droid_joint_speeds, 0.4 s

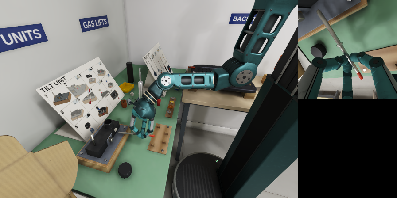R joints -8 0 89 35 -45 150, 453 139 78, 9 28 -96, -87 -44 -21, 1, tips 0 -6 149, 12 7 153, -5 3 151. Torso joints 811. Base. Camera 355 516 529, 14 -81 -57, -99 -16 -1

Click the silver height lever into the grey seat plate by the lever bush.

[-0.01, 0.01, -0.05, -0.06, 0.14, 0.24, 0.76, 0.000, 0.000, 0.000, 0.000, 0.000, 0.000, 0.000, 0.000, 0.000, 0.000, 0.000, 0.000, 0.000]
